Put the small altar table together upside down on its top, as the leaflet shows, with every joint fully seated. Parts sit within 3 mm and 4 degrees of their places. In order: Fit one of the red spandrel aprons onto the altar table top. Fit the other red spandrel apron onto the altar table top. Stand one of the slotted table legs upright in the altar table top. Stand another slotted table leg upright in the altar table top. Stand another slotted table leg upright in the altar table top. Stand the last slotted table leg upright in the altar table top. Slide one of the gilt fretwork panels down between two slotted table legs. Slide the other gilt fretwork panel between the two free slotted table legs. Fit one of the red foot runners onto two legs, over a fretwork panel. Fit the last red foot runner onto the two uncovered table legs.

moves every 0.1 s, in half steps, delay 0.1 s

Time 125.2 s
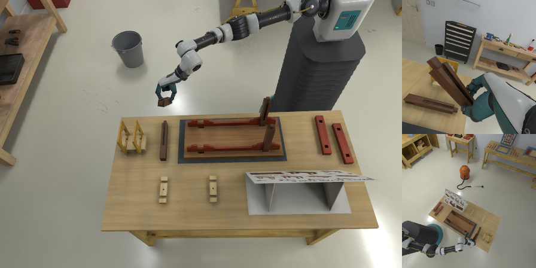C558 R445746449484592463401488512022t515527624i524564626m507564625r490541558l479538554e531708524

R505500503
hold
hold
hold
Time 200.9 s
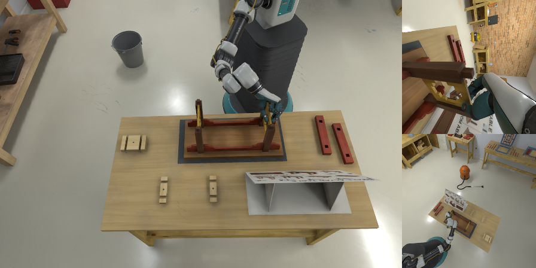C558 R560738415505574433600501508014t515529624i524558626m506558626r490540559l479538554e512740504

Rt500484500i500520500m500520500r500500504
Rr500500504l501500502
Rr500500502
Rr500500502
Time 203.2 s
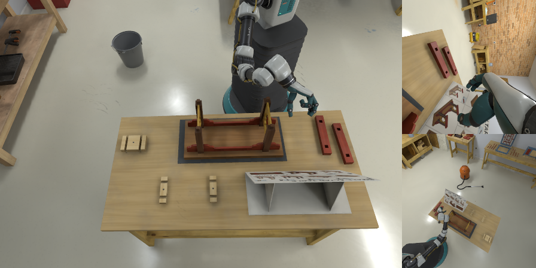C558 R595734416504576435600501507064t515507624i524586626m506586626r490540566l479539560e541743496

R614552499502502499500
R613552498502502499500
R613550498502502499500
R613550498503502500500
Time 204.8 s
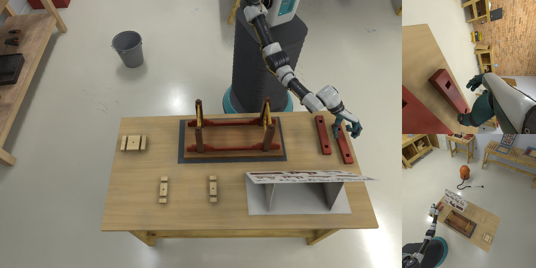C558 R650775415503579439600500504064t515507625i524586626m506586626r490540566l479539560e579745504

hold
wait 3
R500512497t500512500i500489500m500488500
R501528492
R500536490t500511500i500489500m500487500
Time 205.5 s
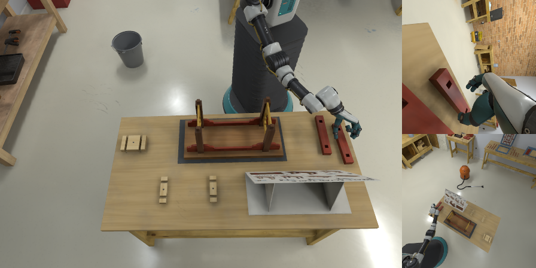C558 R649777414502579439600500504053t515513625i524580626m506580626r490540566l479539560e579745504

R500532490t500510500i500487500m500487500
R499526493t500510500i500494500m500494500
R501518494i500498499m500494499
Rt501504498i499497498m500498498l500500499
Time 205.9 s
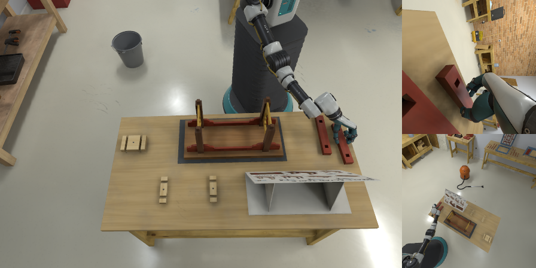C558 R650783412503579438600500504032t515522625i524570626m506568626r490540566l479539560e579741502

R500508503t502513496i498491498m500493497r500500498l501500498
Rt503522493i498487497m500490496r500500497l501500497
Rr500500497
Rt503524493i499488497m500489497r500500497l501500497
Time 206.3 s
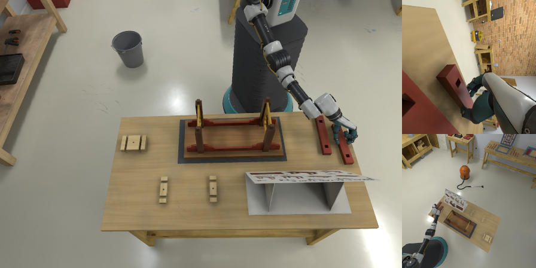C558 R650783411503579438600500504030t515523624i523568625m506567624r490540564l479539557e579741502

Rr500500497
Rr500500497l500501498
Rr500500497l500500498
hold
Rr500501497l500501498
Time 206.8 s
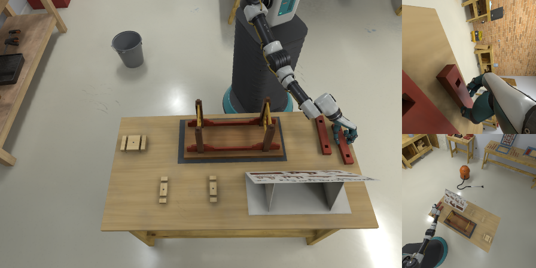C558 R650783411503578438600499504029t515523624i524568625m506567624r490539559l479539553e579741502

hold
hold
Rm500492498l501498502
Rl501498502
hold
Rl501499501
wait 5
R498486504
R500464503
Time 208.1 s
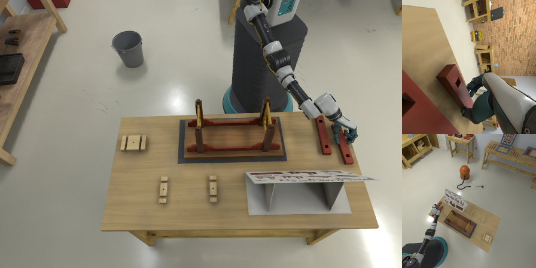C558 R650783412503579438600500505029t515523624i524569625m506567625r490540557l479538554e579741502

R502436499500500500500
R502414496
R486400496
R468394498
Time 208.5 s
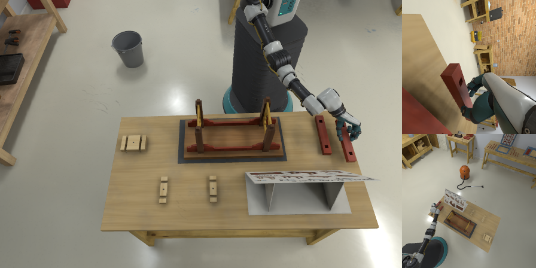C558 R649769410503579438600500505029t515524624i524569626m507567625r490540557l479538554e579738500

R444398501500502500500
R428404503502502499500
R413416505
R403426510
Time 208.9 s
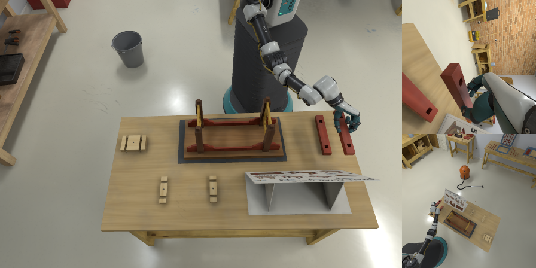C558 R636751410503579439600499504029t515524624i524569626m507567625r490540557l479538554e572739498

R396434513500502500500
R394436517
R396438516
R396438516
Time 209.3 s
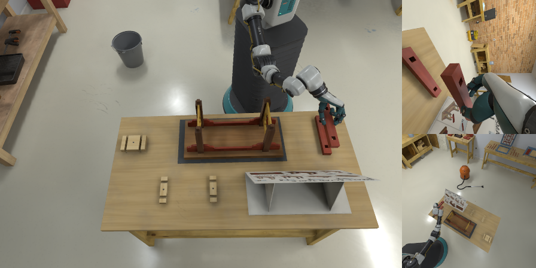C558 R616738413503579438600499503029t515524624i524569626m507567625r490540557l479538554e558741496

R394438515
R394438515500500503500
R394436515
R394436515
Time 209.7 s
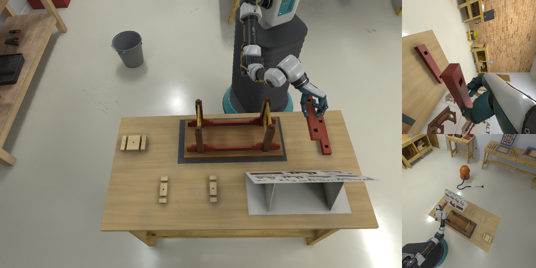C558 R597729415502578438600499503029t515524624i524569626m507567625r490540557l479538554e547739494

R394438515500502500500
R394438515
R396448516
R397460518
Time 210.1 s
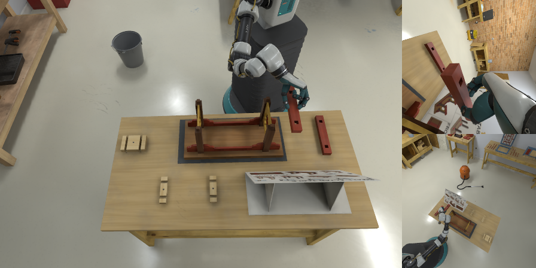C558 R577717417502578438600499502029t515524624i524569626m507567625r490540557l479538554e532733493

R410476515
R432488513
R459510512
R482532509
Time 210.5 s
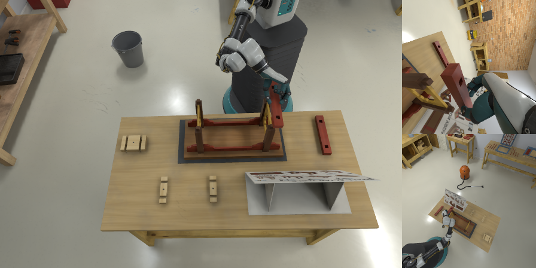C558 R560714419502578438600499502029t515524624i524569626m507567625r490540557l479538554e518728496

R495542507
R499536506
R501520504
hold
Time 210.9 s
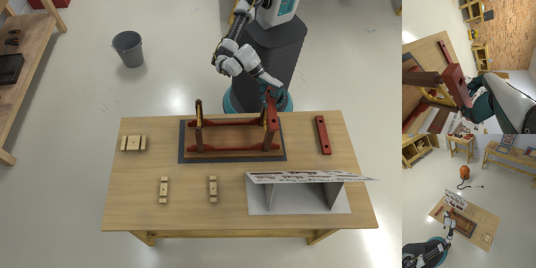C558 R559721420502578438600499502029t515524624i524569626m507567625r490540557l479538554e513732500

hold
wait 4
R501498504496500495500
R501500507492500493500
R499504508491500492500
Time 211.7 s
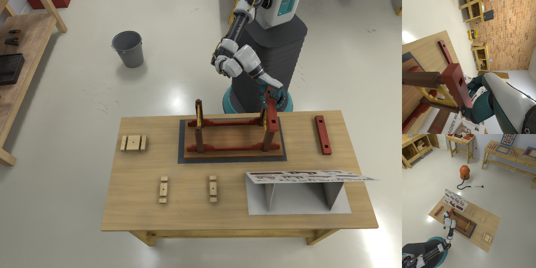C558 R559722420502578438600498502029t515524624i524569626m507567625r490540557l479538554e512733500

R501502507490500490500
R501506504491500492500
R501508504
R501506504
